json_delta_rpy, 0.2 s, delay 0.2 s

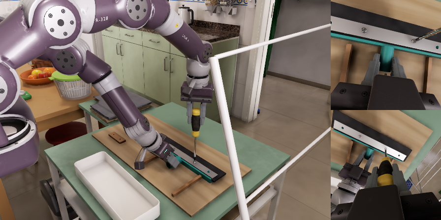R 598 -197 203, 1 0 -100, 59 -81 1, 29. L 542 -141 31, 56 -8 -82, -2 -100 9, 28. Base. Camera 21 -712 616, 59 68 -44, 75 -66 -1

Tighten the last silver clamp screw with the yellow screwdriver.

{"right": {"position": {"x": 0.1, "y": 0.0, "z": 0.0}, "rotation": {"roll": -0.3, "pitch": 0.3, "yaw": 24.4}, "grip": 0.20}, "left": {"grip": 0.23}}
